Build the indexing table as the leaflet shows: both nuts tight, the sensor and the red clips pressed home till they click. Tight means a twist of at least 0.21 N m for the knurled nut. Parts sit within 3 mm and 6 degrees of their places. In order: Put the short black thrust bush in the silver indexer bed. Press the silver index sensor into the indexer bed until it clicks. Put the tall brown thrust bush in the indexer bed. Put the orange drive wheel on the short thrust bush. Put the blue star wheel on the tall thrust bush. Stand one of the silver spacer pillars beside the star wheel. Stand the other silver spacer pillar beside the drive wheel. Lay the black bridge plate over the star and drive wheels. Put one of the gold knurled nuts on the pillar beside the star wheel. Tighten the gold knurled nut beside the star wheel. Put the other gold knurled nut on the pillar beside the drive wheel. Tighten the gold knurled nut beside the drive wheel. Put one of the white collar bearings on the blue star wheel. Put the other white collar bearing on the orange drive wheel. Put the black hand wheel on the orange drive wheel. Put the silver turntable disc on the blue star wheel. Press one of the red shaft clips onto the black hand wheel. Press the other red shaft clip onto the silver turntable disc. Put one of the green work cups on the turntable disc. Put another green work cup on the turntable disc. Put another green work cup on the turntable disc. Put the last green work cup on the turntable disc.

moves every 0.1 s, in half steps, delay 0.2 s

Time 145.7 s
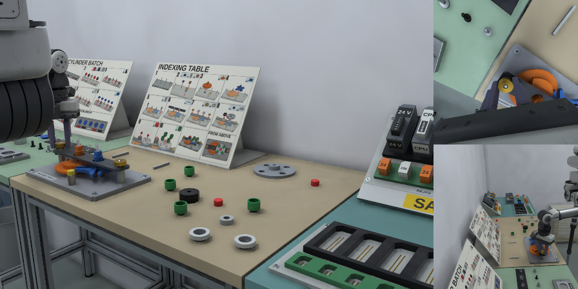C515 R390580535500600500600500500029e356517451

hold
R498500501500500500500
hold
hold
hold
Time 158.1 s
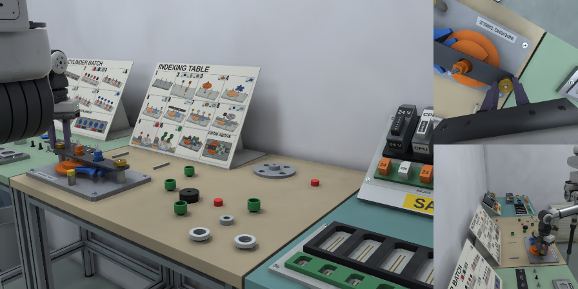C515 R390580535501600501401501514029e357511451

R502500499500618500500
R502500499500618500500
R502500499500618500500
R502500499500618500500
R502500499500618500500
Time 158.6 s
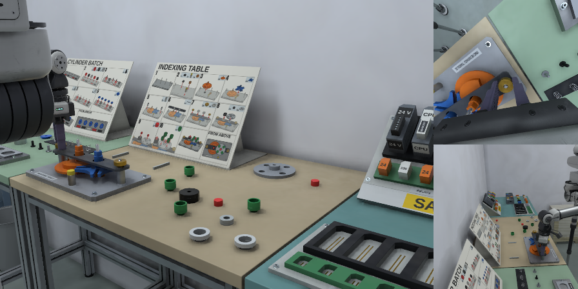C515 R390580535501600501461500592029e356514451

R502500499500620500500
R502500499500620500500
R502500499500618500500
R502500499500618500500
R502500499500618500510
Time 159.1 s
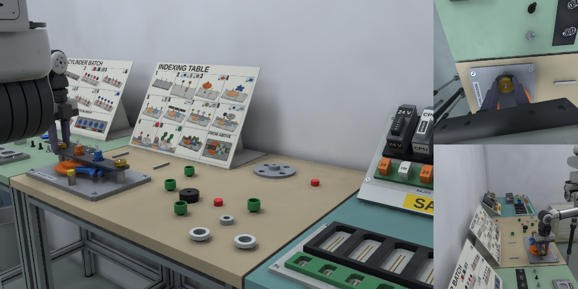C515 R390580535501600500560499580029e356516451

R502500499500618500500
R502500499500610500500
R500500500501572502500
R498500501501530502500
hold
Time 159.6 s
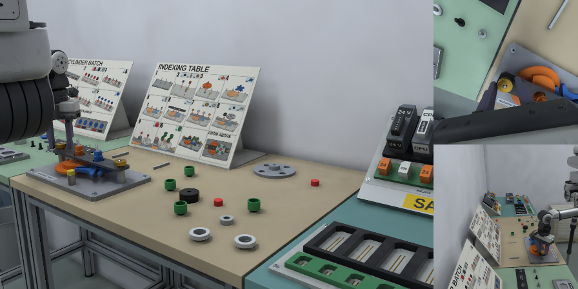C515 R391580535501600500600499490039e356518451

hold
hold
hold
R500500500499454498500
R500500500499408498500
R500500500500384500500
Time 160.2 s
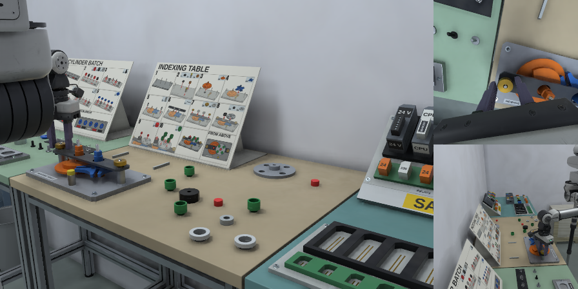C515 R390580535500600501598500479039e356518451

R500500500500382500500e499500498
R502500499500382500500
R500500500500382500500
R500500500500382500500
R500500500500382500500
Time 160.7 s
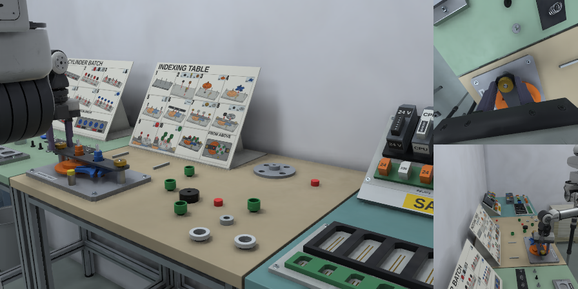C515 R390580535501600500569499572039e356517451

R500500500500382500500
R500500500502382499500
R500500500502382499500
R500500500500382500500
R500500500500384500500
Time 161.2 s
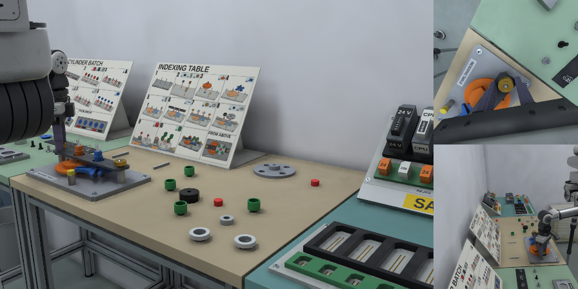C515 R390580535501600501473499596039e356515451

R500500500500384500500
R500500500500382500500
R500500500500382500500
R500500500500382500500
R500498500500382500500e502490499
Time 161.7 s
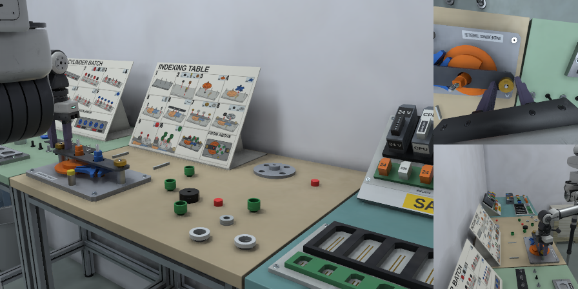C515 R391580535501600501403501526039e357512451

R500500500500382500500
R500502500500382500500
R500500500500382500500
R500498500500382500500
R500500500500384500500
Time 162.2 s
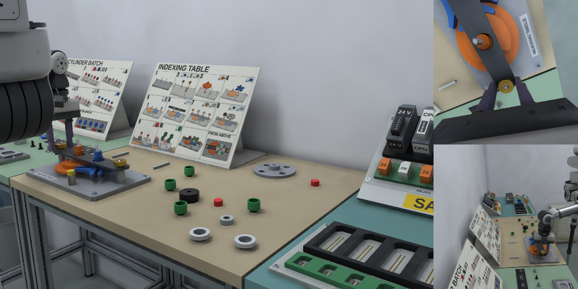C515 R390581535500600501429501430039e358509451

R500500500500384500500
R500500500501382502500e505486502
R500500500500382500483
R500500500500382500500
R500500500500390500500
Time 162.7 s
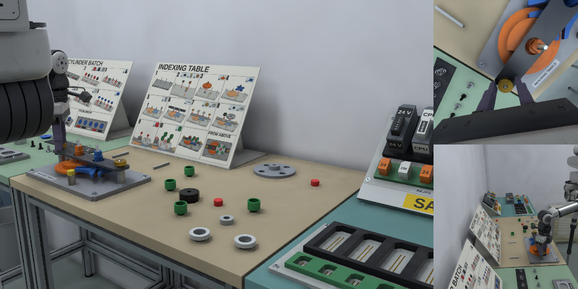C515 R390580535500600501524501403039e359505451

R500500500500428500500
hold
hold
R501500497500500500500
R501500497500500500492
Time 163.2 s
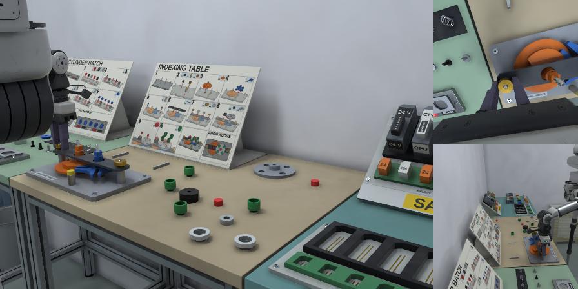C515 R390581535500600501577500436029e360501452

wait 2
R501500497500546500500
R502500499500592500500
R502500499498618501500
R500500500498620501500
R500500500500620500500
R500500500500618500500
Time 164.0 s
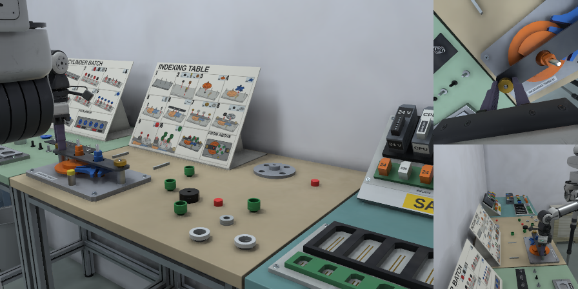C515 R390581535500600501536501407029e359503452

R500500500500618500500
R500500500500618500500
R500498500500618500500
R500498500498618501500
R500498500498618501500
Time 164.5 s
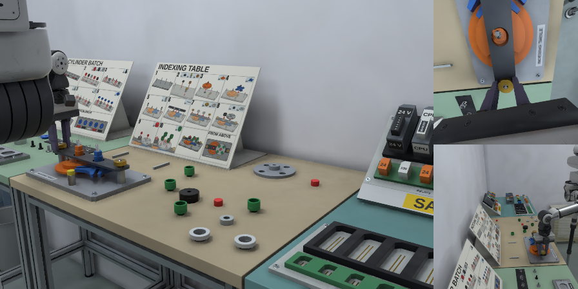C515 R390581535500600502437501422029e358508451

R500500500500618500500
R501500502500618500500
R501500502500618500500
R503498501500618500500
R503498501500618500500
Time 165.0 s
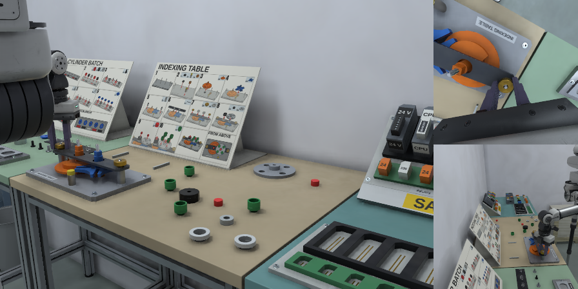C515 R390581535501600501401501514029e357511451

R503498501500618500500
R503498501500618500500
R502498499500618500500
R502498499500618500500
R502498499500618500500
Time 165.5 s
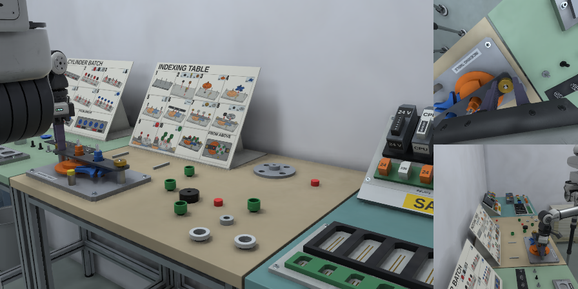C515 R390581535501600501462500592029e356514451

R502498499500618500500
R502498499500620500500
R502498499500620500500
R502498499500618500500
R502498499500618500500
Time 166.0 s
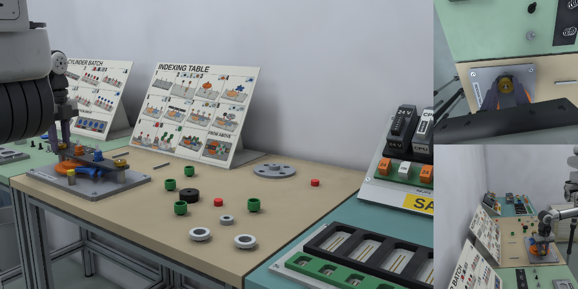C515 R390581535501600500561499579029e356516451

R502498499500618500500
R502498499500610500500
R502498499500572500500
R502498499500530500500
hold
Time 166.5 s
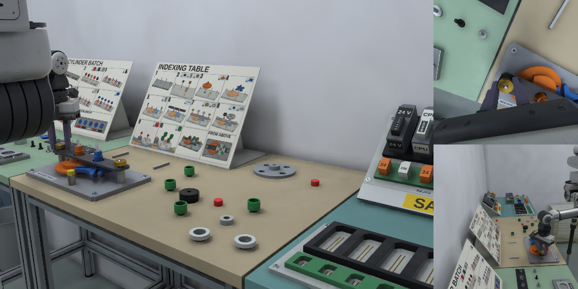C515 R390581535501600500599500490029e356518451

hold
R502498499500500500510
R502498499500500500509
hold
hold
R497500499500490500500
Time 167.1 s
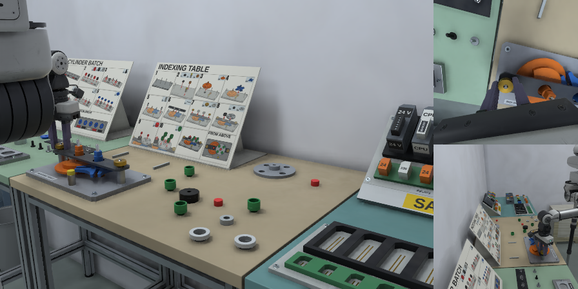C515 R390581535501600500597500476034e356518451

R497502499500454500500
R499500498500414500500e499500498
R500500500500390500500
R500500500500384500500
R500500500500384500500
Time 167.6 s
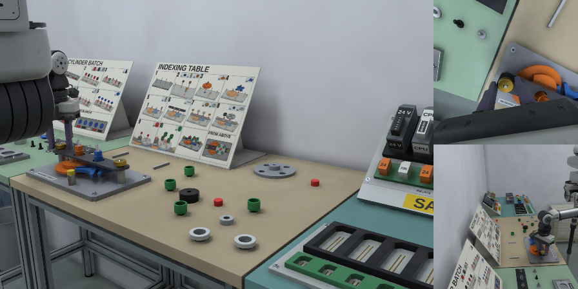C515 R390580535501600500600499506038e356518451

R502500499500386500500
R501500502500386500500
R501500502500384500500
R500500500500384500500
R499500498502386499483e496500497
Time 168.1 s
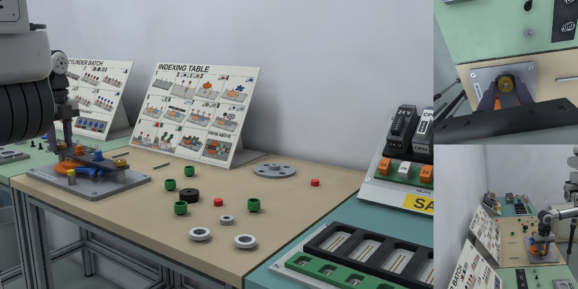C515 R391580535501600500548499588038e356516451

R500500500502386499500
R500500500500392500500
R500500500500430500500
R500500500500472500500
hold
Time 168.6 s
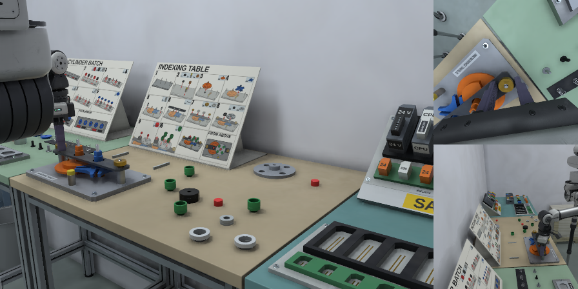C515 R390580535501600501460500592038e356515451

R500500500500500500500
hold
hold
R501500497500546500500
R501500497500592500500
R499500498500616500500
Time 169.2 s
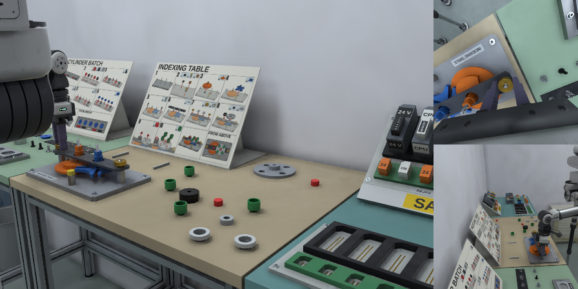C515 R390580535501600501443500582029e356515451

R500500500500618500500
R500500500500618500500
R500500500500616500500
R500500500500616500500
R500500500498618501500
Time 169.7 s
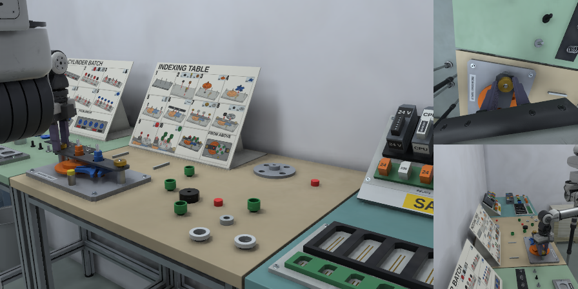C515 R390580535501600501538499592029e356517451

R500500500498618501500
R500500500500618500500
R500500500501618502500
R500500500501610502500
R500500500499462498500
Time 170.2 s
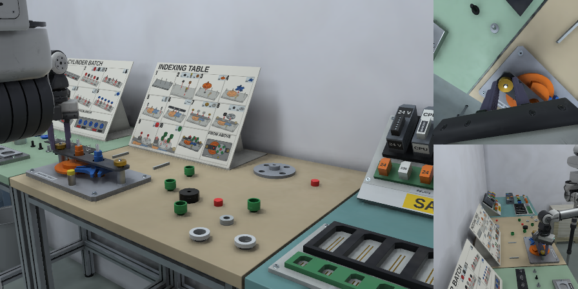C515 R390580535501600500599499515029e356518451

hold
hold
hold
R500500500500500500500
R500500500500506500500
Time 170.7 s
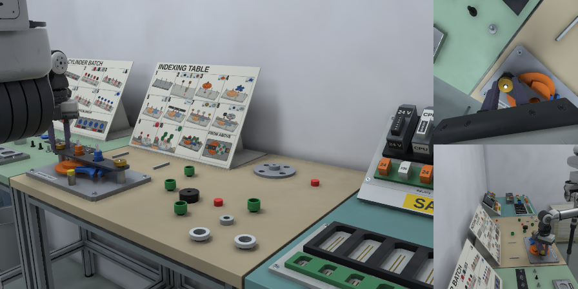C515 R390580535501600500598499522027e356518451

R500500500500516500500
R500500500500524500500
R500500500500528500500
R500500500500522500500
R500500500500512500500
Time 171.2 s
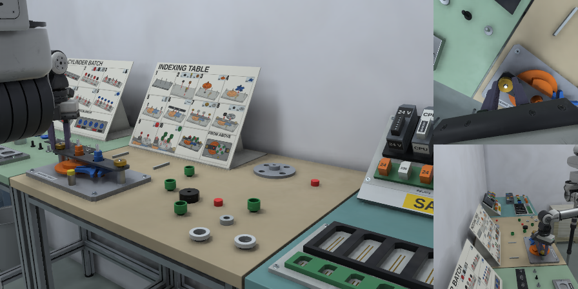C515 R390580535501600500599499510027e356518451

hold
hold
R500500500500512500500
R500500500500524500500
R500500500500528500500
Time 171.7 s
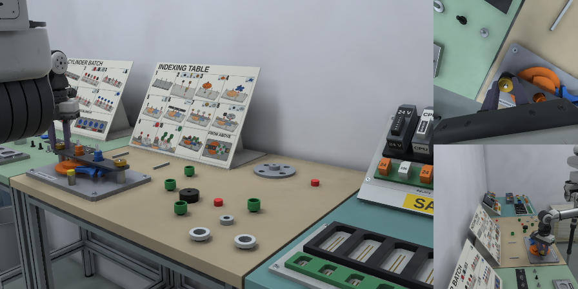C515 R390580535501600500600499502027e356518451

R500500500499526498500
R500500500499516498500
R500500500500508500500
hold
hold
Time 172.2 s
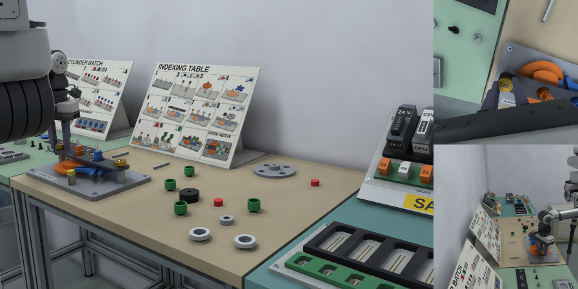C515 R390580535501600500599499485027e356519451

R500500500500502500512
hold
hold
hold
R499498498
R499482498
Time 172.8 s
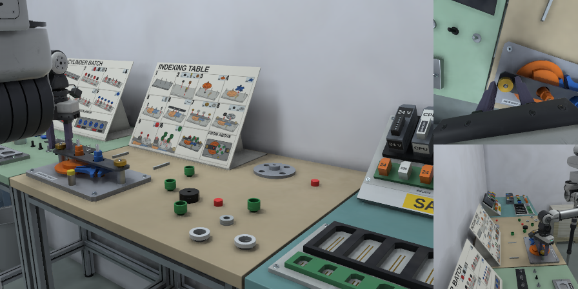C515 R390580535501600500599499483039e356519451

R503460496
R516436487500498500500
R532424471500496500515
R554434450
R570458432
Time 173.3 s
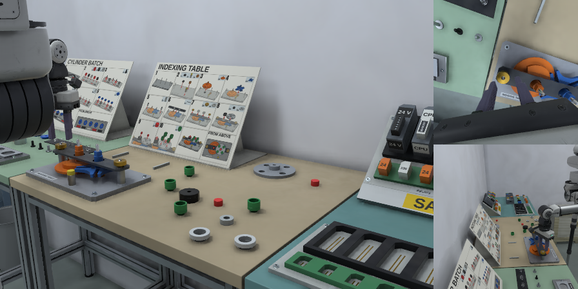C515 R391573534501600500599499484039e356515450

R578482423498498501500
R584496420
R584508420499496498500
R584514420499496498500
R584516420
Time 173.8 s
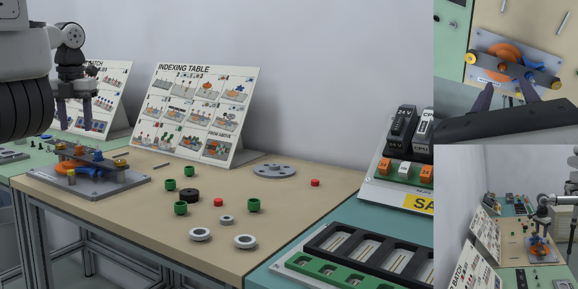C515 R411564515500600500599500486054e353508445

R585516419
R585516419499498498500
R585516419500496500500
R584516420
R584516420499498498500
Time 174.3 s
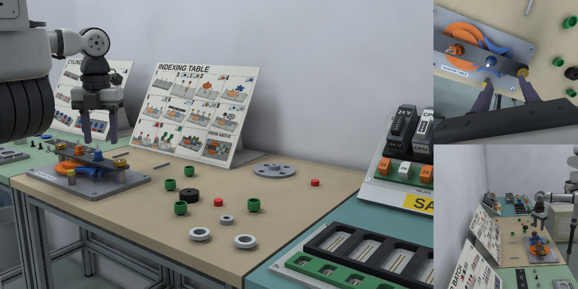C515 R432567494501600500599499489054e354507446

R584516420499498498500
R584516420
R585516421500498500500
R585516421499496498500
R584516420
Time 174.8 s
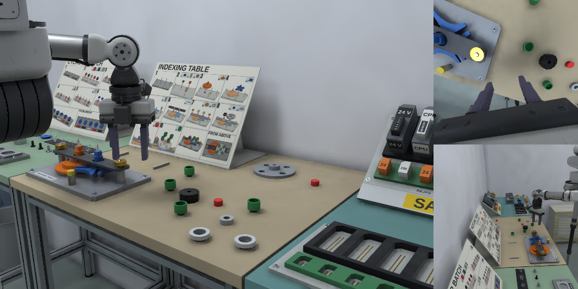C515 R453571473500600500600500491054e363504455

R584516420499498498500
R584516420500498500500
R585516419500496500500
R585514419
R584514420499498498500
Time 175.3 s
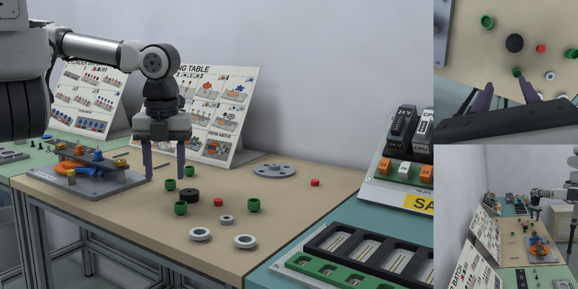C515 R472575454501600500600499493054e384502471

R584514420499498498500
R584516420499498498500
R584520420499498498500
R581522423499496498500
R570526432
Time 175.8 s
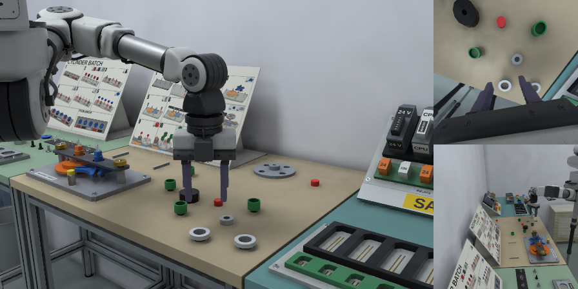C515 R495580432500600499600500496054e418501481

R556528444
R535528465500498500500
R519526480
hold
R502506499
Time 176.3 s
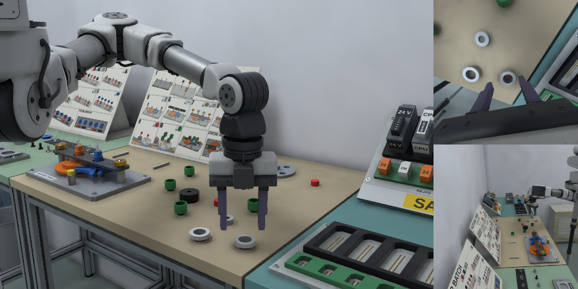C515 R509586418500600499600500498054e446505480

hold
hold
R501506502499490498500
R501512502499480498500
R501518502500476500500
R500520500500478500500
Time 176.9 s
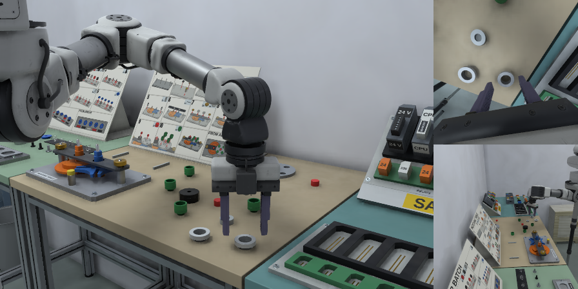C515 R510588417501600499600499500054e448506480

R500518500500484500500
R500512500
hold
hold
hold
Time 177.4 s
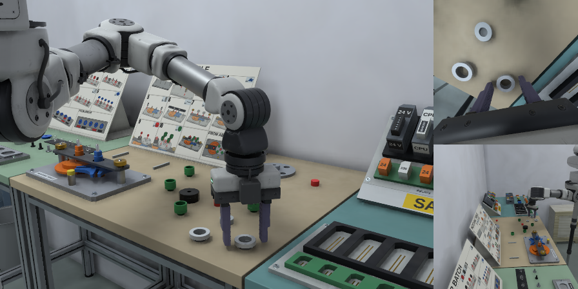C515 R510592417501600499599499516054e448508480

R500500500500500500474
hold
hold
hold
hold
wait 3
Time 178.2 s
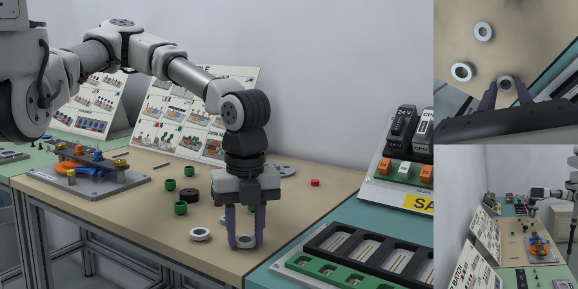C515 R510593417501600499599499516037e449508480

R500500500500500500491
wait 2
R494484506
R485466515
R464456538
R443458559
R427464574
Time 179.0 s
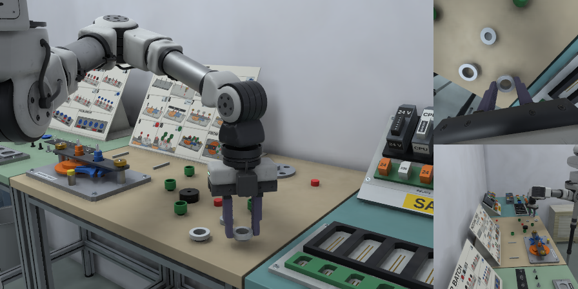C515 R508588419501600499599499516036e446506480

R421470580
R418474584501500502500
R416476585
R416478585
R418478584
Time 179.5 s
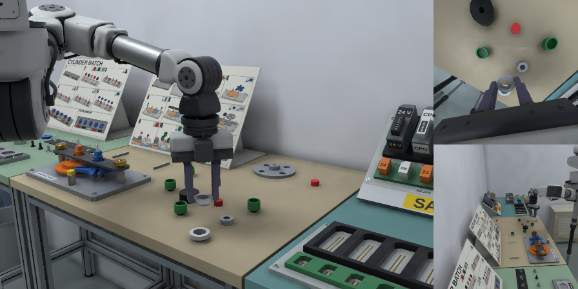C515 R491580437501600499599499516036e414501480

R420478583
R417478582
R418476584
R417476582
R418478584
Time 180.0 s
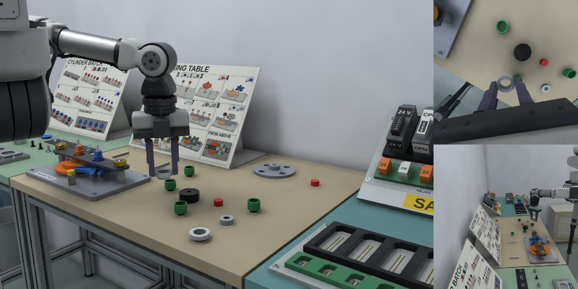C515 R471575458502600500599499516036e381500469

R418478584
R418478584
R419478581
R419478581
R418478584
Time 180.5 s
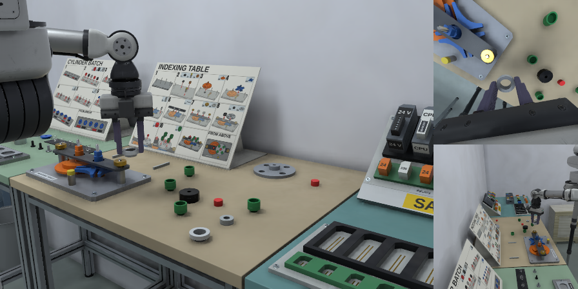C515 R448568482502600500599499516036e363502455

R418484584
R421492580
R437514564
R456532545
R479540523
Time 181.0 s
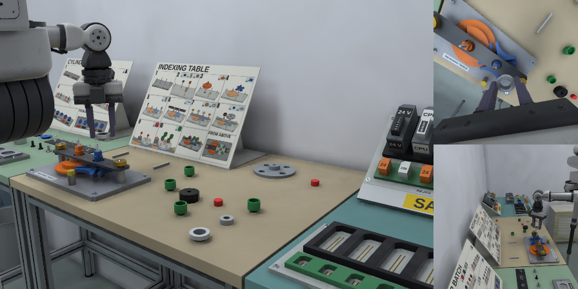C515 R428564503502600500599498516036e356504447

R493534508
R501518502
R502506499
hold
hold
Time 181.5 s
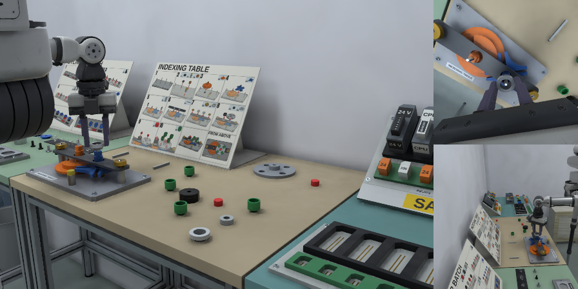C515 R424572507501600501599499516036e355508448

R500500500
R500502500
R500504500
R502508499
R502510499
R500512500
R500512500
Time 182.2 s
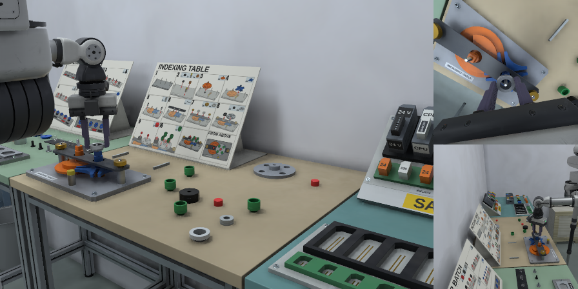C515 R424573507501600501599499516036e355509448

R500512500
R500510500
R500510500
R500510500
hold
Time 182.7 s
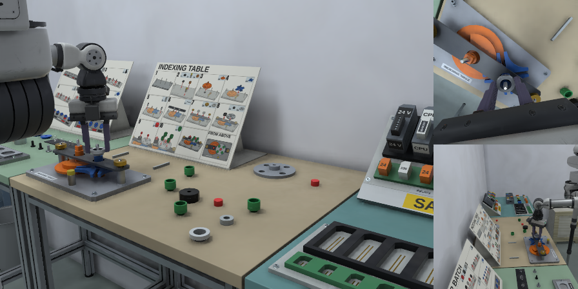C515 R424576507501600501599499516036e355510448

R500502500
R500502500
hold
R500504500
R500506500
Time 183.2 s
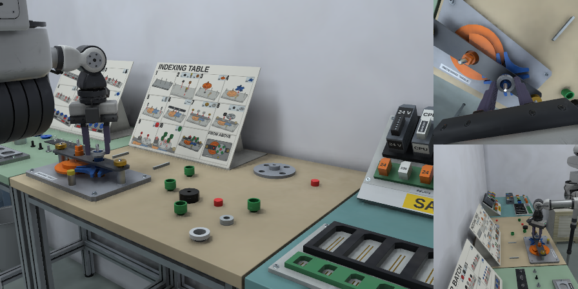C515 R424577507501600501599499516036e355511448

R500508500
R498508501
R498510501
R500510500
R500506500
